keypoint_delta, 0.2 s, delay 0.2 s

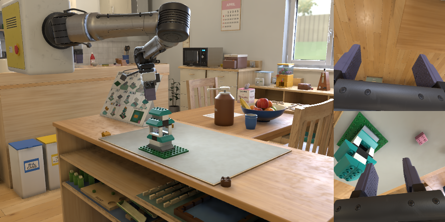R -71 204 1313, 10 99 1, -19 0 98, 46. L -548 80 1933, 0 100 0, 62 0 -78, 94. Base. Camera 413, 0 20 98, 100 1 0

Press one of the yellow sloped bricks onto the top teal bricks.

R417530566491499487543498487 L500500500500500500500501500 B500500500
